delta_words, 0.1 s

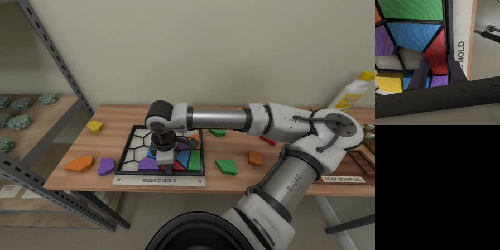R -66 467 269, 0 100 0, 9 0 -100, 39. Base. Camera 502, 0 71 71, 100 0 0

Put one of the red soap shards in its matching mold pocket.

R up 9 tipaway 0 open 10 B500500500
